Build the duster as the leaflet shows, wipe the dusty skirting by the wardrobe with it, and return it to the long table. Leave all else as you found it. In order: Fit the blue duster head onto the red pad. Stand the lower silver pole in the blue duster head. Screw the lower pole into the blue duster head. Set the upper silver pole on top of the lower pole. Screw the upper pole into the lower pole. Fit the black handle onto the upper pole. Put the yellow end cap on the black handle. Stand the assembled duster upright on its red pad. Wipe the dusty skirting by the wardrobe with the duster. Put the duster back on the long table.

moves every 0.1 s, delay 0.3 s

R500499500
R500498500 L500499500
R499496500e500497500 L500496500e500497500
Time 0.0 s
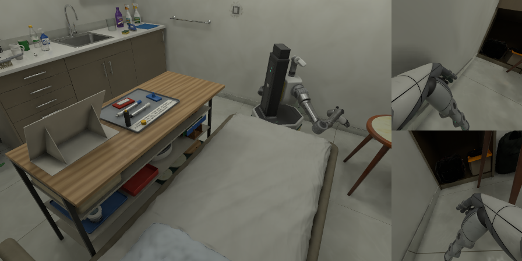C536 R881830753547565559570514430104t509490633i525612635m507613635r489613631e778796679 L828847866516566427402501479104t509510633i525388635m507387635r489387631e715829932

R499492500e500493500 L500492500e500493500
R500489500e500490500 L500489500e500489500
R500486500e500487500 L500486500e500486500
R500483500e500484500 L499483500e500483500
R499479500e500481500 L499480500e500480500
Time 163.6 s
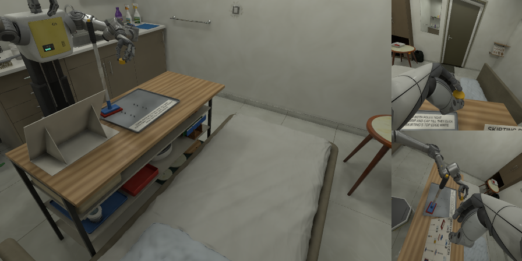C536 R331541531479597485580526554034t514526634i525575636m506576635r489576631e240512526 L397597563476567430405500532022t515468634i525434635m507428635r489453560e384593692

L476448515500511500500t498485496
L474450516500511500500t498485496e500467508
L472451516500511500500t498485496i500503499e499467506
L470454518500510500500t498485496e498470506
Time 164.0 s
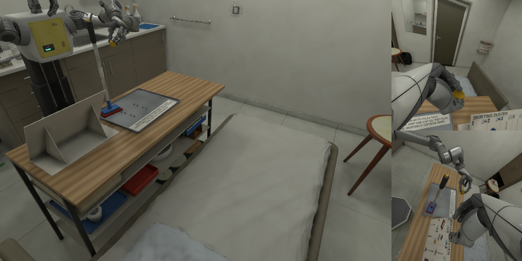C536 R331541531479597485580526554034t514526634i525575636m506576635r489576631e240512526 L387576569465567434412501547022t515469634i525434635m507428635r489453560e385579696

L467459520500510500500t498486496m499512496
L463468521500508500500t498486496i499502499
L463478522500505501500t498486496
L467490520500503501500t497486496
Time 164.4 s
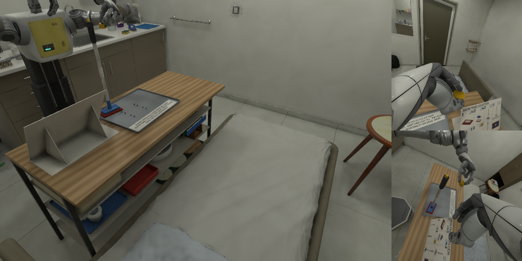C536 R332541531479597485580526554034t514526634i525575636m506576635r489576631e240511526 L375556576456567440420501560022t515469634i526435635m507428635r489453560e384567700

L473498516t498486496m500512495
L482502510t498484495m500513495
L490503506500501500500t498484495i500503499
Lt498483495
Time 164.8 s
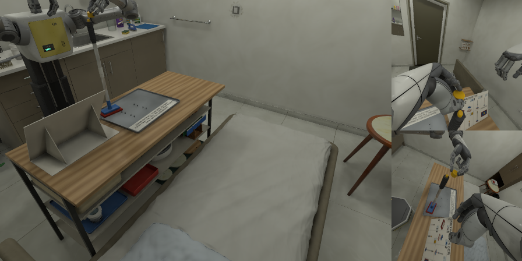C536 R331541531479597485580526554034t514526634i525575636m506576635r489576631e240511526 L361548585452567443424501565022t515469634i525434635m507428636r489453560e383563705

Lt498483495
Lt498483495
Lt497483495
Lt497484495
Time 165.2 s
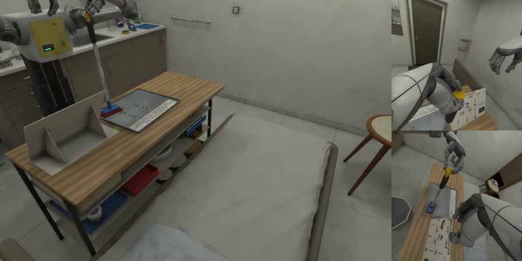C536 R332541531479597485580526554034t514526634i525575636m506576635r489576631e240511526 L357549587452567443424501565022t515469634i526434635m507428635r489453560e383563706

Lt497484495
Lt497484495
Lt497484495
L498500501t497484495
Lt497484495
Lt497484495
Lt497484495
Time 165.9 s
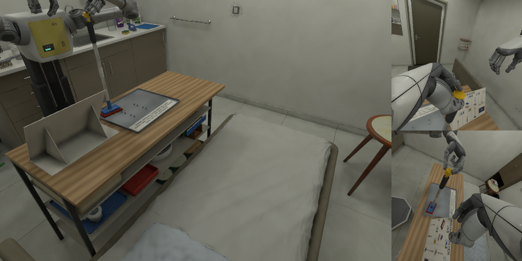C536 R332541531479597485580526554034t514526634i525575636m506576635r489576631e240511526 L357550587451567443425501566022t515469634i526434635m507428635r489453560e383564706

Lt497484495m499514494
Lt497484495
Lt497483495
L499500501500500499500t497483495
L499501501499500498500t497482494
L499502501499500497500t497482494
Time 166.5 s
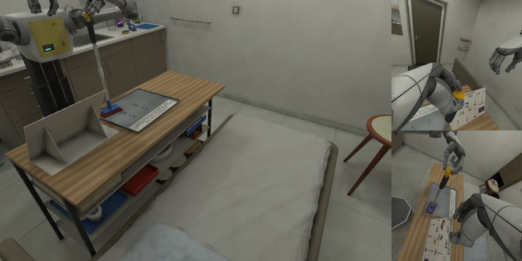C536 R332541531479597485580526554034t514526634i525575636m506576635r489576631e240511526 L357550587451567444425501566021t515469634i526434635m507428635r489453560e383564706

L499503501499500498500t497482494
L499502501499500498500t497482494
L499502501t497482494i499503499
Lt497482494m500515494
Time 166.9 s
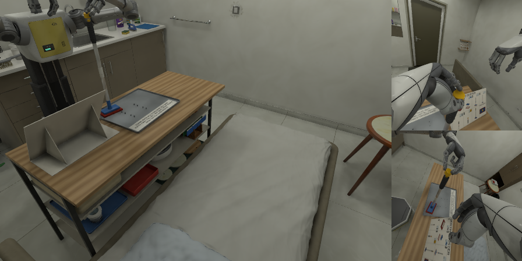C536 R332541531479597485580526554034t514526634i525575636m506576635r489576631e240511526 L357551586453568443425503566021t515469634i526434635m507428635r489453560e383564706

Lt497481494
Lt497481494i499504499
Lt497481494m499515494
Lt497481494
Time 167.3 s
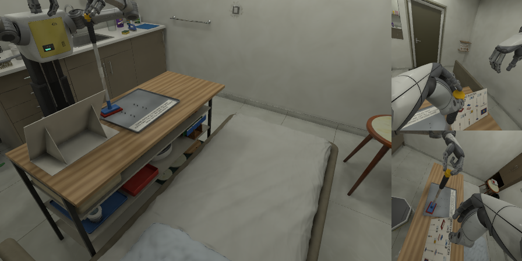C536 R332541531479597485580526554034t514526634i525575636m506576635r489576631e240511526 L357551586454568442425505566021t515469634i526434635m507428635r489453560e383565706

Lt497481494i499503499
Lt497482495m499514494
L498500501498500499500t497482495
L498501501497500498500t497482495
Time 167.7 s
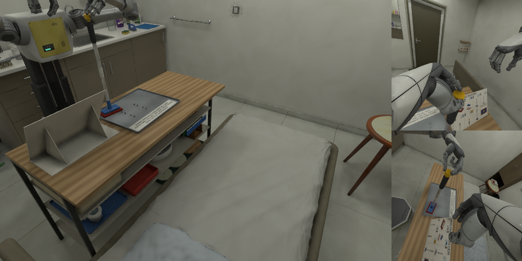C536 R332541531479597485580526554034t514526634i525575636m506576635r489576631e240511526 L357551586454568442425505566021t515469634i526434635m507428635r489453560e383565706

L499502502497500498500t497482495i500503499
L499504502t496482494
L498507501499500499500t496482494
L498510501t496482494
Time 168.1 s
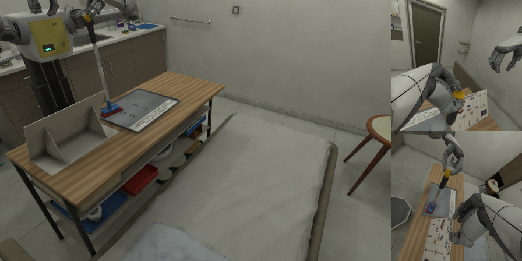C536 R331541531479597485580526554034t514526634i525575636m506576635r489576631e240511526 L357552586455567441425508565021t515469634i525434635m506428635r489453560e384567707

L499511501t496483494
L499511501t496483495
L499512500t496481494m500515494
L500512499t502476493i498510497m500514496
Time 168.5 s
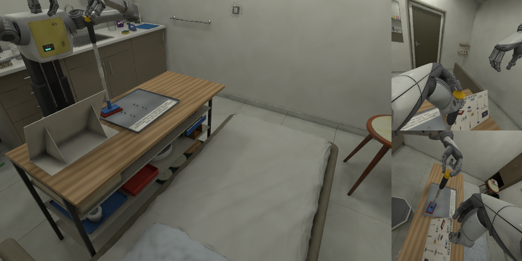C536 R331541531479597485580526554034t514526634i525575636m506576635r489576631e240511526 L357555587456566439425510565021t516468634i526434635m506428635r489453560e384570708

Lt502475491i497511496m499515495
L500507498t502475491m499516495
L499500498t502477492m499516495
L499495499t502478492i497511496m499515495
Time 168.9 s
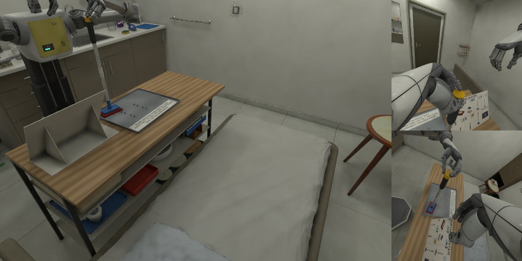C536 R331541531479597485580526554034t514526634i525575636m506576635r489576631e241511526 L357556587457566438425511565021t516467633i527434635m507427635r489453560e384571709

L498490500t502478493i498510497m499514496
L498488501t502480493i498509497m499513496
L497490502t502481494i498508498m500512497
Lt501484495i499506498m500511497
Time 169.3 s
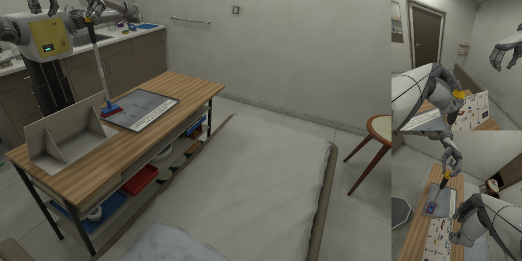C536 R332541531479597485580526554034t514526634i525575636m506576635r489576631e241512526 L357555586456567440425510565021t516468634i526434635m507427635r489453560e384569707

Lt501485496i499505498m500510497
Lt501488496i499504498m500509497
L500498501t500489497i499503499m500508498
Lt500489497
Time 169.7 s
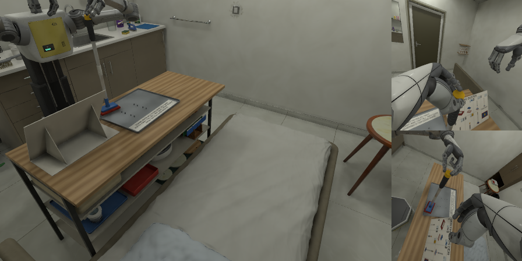C536 R331541531479597485580526554034t514526634i525575636m506576635r489576631e240511526 L357552586456567440425510565021t516468634i526434635m506427635r489453560e384567707

Lt501484495i499505498m500509497
Lt501483495m500510497
Lt501483495
Lt501482494i499506498
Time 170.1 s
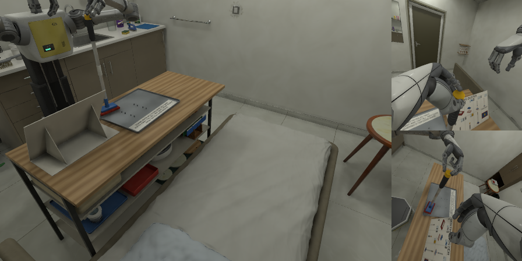C536 R332541531479597485580526554034t514526634i525575636m506576635r489576631e240511526 L357552586456567440425509565022t515469634i525434635m506428636r489453560e384567707

Ri500501500 Lt501481494m500511496
Rt499495502i500508502m500503501r500498499 Lt501482494
Rt497483502i501520502m500514502r499482489 Lt501482495
Rt495472501i501526501m501527502r499471471 Lt501482495
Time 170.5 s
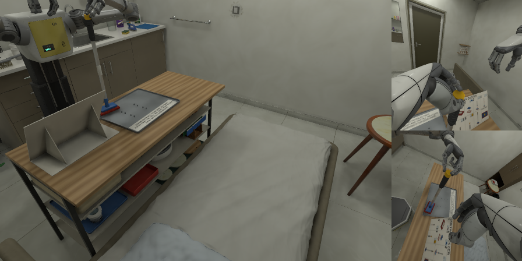C536 R332541531479597485580526554034t514526634i525575636m506576635r489576631e240511526 L357552586456567440425510565021t515468634i526434635m506428636r489453560e384567707

Rt496471497i500524498m500531499r501472452 Lt501482495
Rt497481497i500517497m500522498r500487456 Lt501482494
Rm500511498r501498476 Lt501482494
Rr501499492 Lt501482494
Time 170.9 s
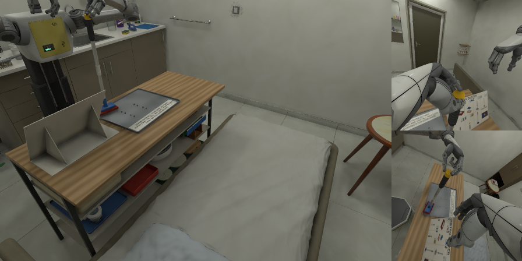C536 R332541531479597485580526554079t511503636i526600638m507596638r488551610e240511526 L357552586456567440425509565021t515468634i526434635m506428635r489453560e384567707

Rr501500495 Lt501482494
Lt501482494
Rt500503500i500499500m500499500 Lt501482494
R499503500501501499500t501506501i500495501m500495500 L499500502t500482494
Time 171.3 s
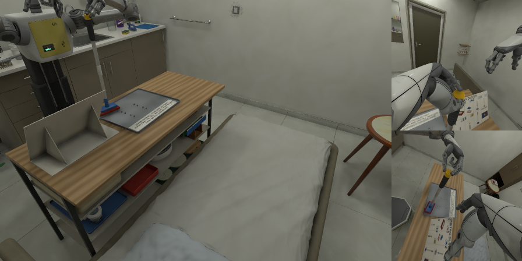C536 R332541531479597485580526554104t509490633i526612635m507612635r489543575e240511526 L357552586456567440425510565021t515468634i526434635m506428635r489453560e384567707

R500509499504503498500t501509500i500492500m500492500 L499502501t500485496i499505499m500510497
R501519496508506496500t502510500i500491500m500490500 L498504501t500493499i500502500m500504499
R502527494511509494500t502510500i500491500m500490500 L498507500t500501500i500499500m499500500
R502534491513511493500t502510500i500490500m500489500 L498508500m500499500
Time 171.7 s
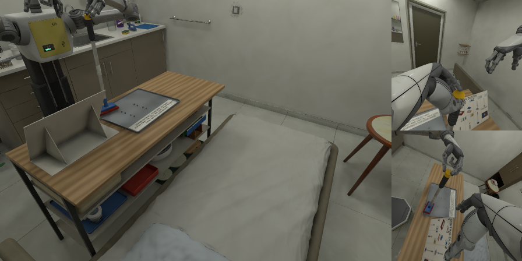C536 R332542531480597487581524553098t509495634i526608636m507609635r489544571e239513525 L357552587456567440425510565021t516468634i526434635m506428635r489453560e384568707

R503536491514511493500t502510500i500489500m500489500e483521484 Lt500502500
R503537491515511492500t502511500i500489500m500489500e483521485 L499507499i499499500m500501500
R504537492515512492500t502511500i500490500m500489500e483522486 Lt500503500i499498500m500500499
R503538492515512492500t500501500i500498500m500497500e483523487 Lt499506500i499493500m500496499r500501502
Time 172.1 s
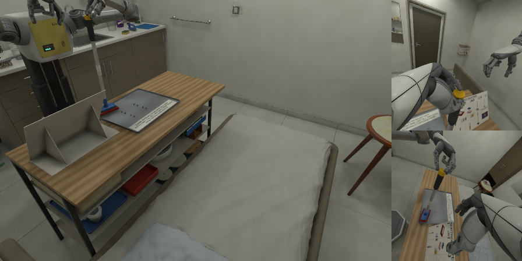C536 R333554529487599505589509545072t512508634i526595636m507596635r489544571e232521518 L357553587457566439425511565025t515469634i527432635m506425636r489453560e384569708

R503538492514512492500t501515498i499493499m500493498r500500498e485522488 Lt498509500i499487500m500493499r500502505
R503538492514512492500t500499500i500497500m500498500r499500500e486522489 L499503502t498511500i499483500m500490499r500501506
R503538492515512492500t500502501i500496500m500496501r500500501e488522490 L500501504i498485499m500493499r500501506
R502538493515512492500t500509499i500494500m500495500r500500499e490523490 L505495509i496489499r500501505
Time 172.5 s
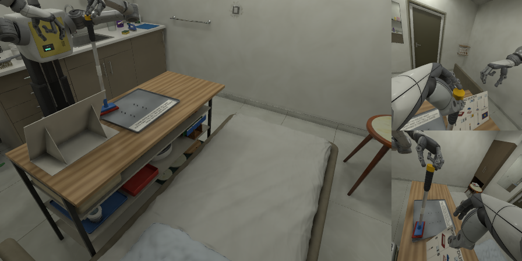C536 R336570526501596527595491529053t513517634i526586636m507586635r489544571e224529513 L357554586457566439425511565035t515474634i527426635m507419636r489454562e384569708

R503538493514512492500t500499500i500499500m500499500r501500500e491526489 L510489514500500501500m500502499r500502504
R502538494514512492500t500498500e493533487 L519491519499499502500i498500501m500503500
R502538495514512492500m500502501r500500501e495537487 L527501520498498502500i501505501m500504500
R503539494515512492500e495539488 L533517520497496503500i502507501m500504501r500500501
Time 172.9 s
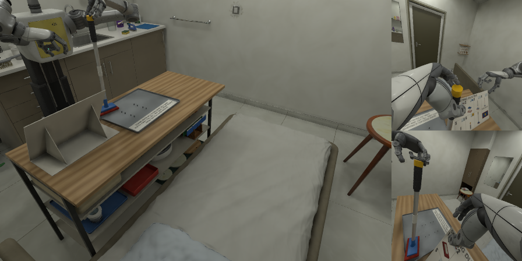C536 R338587523517588545597476509037t515526633i525579635m507579635r489544570e219539509 L359553588456567440425510565058t513483634i524409634m506409635r489456569e383568711

R504539494515511493500e497541489 L535531520496495504500
R504539494514511493500e496546490 L532540522495495505500m500502500
R503539495514512493500e495553491 L526544525495495505500m500502500
R502540497514512492500e493562493 L518546528495494504500
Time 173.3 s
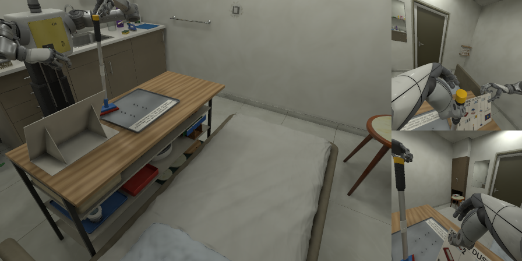C536 R340603520535574558593466486044t514521634i525581635m507581636r489544571e215555504 L371556596456563436422509562054t513483634i525414635m506413635r489457571e381575723

R501539498514512492500e491566497 L512547530495494504500e480531539
R499537506514514493500e488563501 L508548531495495505500
R497532516512515493500 L506548531496495505500
R496528527510516493500 L504548532496495505500
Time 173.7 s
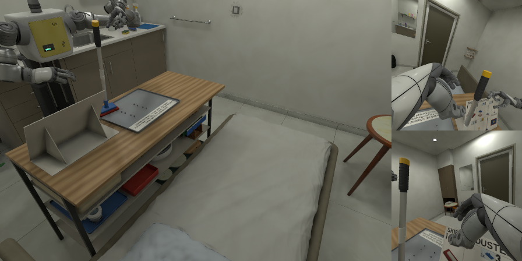C536 R343618518552557564585461464044t514521634i525581635m507581636r489544571e212578502 L381574606458555428417508555052t513483634i525415635m506415635r489457571e374589740

R494525535509517494500e491545509 L502549532495495505500
R493523540509517494500e496537508 L502549533495495505500
R492520541509517494500e503535508 L502549532496495504500
R492521541509517494500e506545512 L503549531496495504500
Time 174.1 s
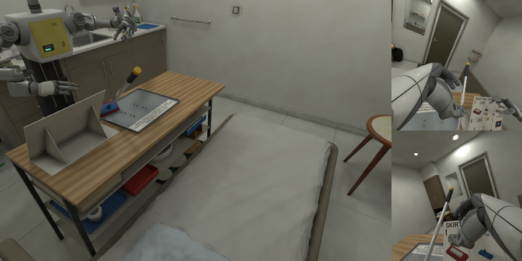C536 R343631525571541558570462440044t514521634i525581635m507581636r489544571e205599505 L384594618460547421412505548052t513483634i525415635m506416635r489457571e362602756

R492522540508517494500 L504548530495495505500
R492523540508517494500 L505542526496495505500
R492523541509517495500 L505533521497496503500
R493522541509517495500 L503520512498498502500
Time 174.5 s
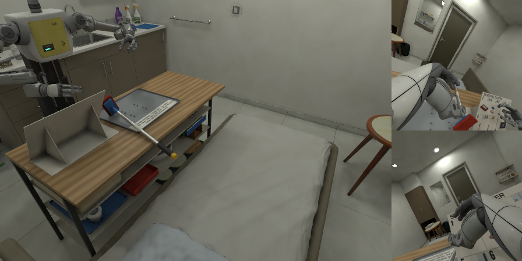C536 R340639541586528542550465421044t514521634i525581635m507581636r489544571e206617510 L386615631463539416409503541052t513483634i525415635m506416635r489457571e347614767

R493522540508517494500 L501510506
R494522540508517494500 L500503502
R494521540508518494500
R496521541509518494500
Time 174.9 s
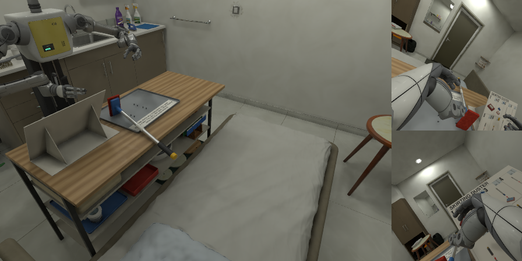C536 R338648557596517522526473407044t514521634i525581635m507581636r489544571e209647528 L388627638466533412407500536052t513483634i525415635m506416635r489457571e340618770

R497521541509517494500
R501521541508517494500
R504520540508517495500
R507516535508516495500
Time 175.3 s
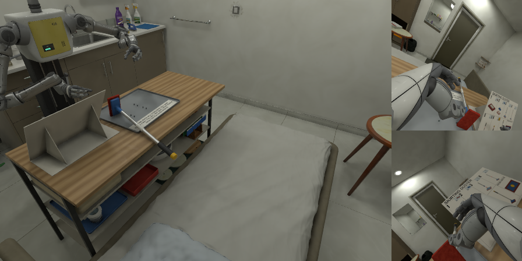C536 R336657572600507498499484401044t514521634i525581635m507581636r489544571e212670560 L388627639466534412407500536052t513483634i525415635m506416635r489457571e341617771

R509513529507513496500e527510553
R508508519505509497500
R505504510503505498500
hold
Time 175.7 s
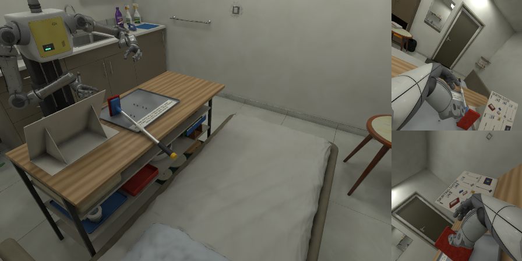C536 R339664587597501475475496403044t514521634i525581635m507581636r489544571e221678588 L388627639466534412407500536052t513483634i525415635m506416635r489457571e341618770

R499499500
hold
hold
hold
